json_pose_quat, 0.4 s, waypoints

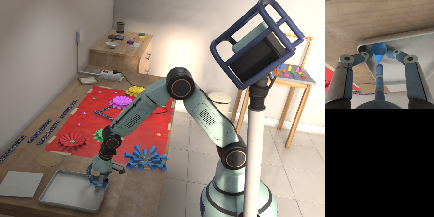R 508 66 775, 22 -4 -98, 64 76 11, 37, tips 0 -27 146, 23 13 147, -23 13 147. Base. Camera 218 1137 1722, 4 -89 -45, -99 -11 13
{"arm": {"position": [0.508, 0.066, 0.775], "rotation": [0.109, 0.343, 0.933, 0.019], "gripper": 0.037, "thumb": [0.000, -0.027, 0.146], "index": [0.023, 0.013, 0.147], "middle": [-0.023, 0.013, 0.147]}, "base": [0.000, 0.000, 0.000]}

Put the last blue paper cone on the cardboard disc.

{"arm": {"position": [0.501, 0.065, 0.775], "rotation": [0.106, 0.368, 0.924, 0.019], "gripper": 0.038, "middle": [-0.023, 0.013, 0.146]}}
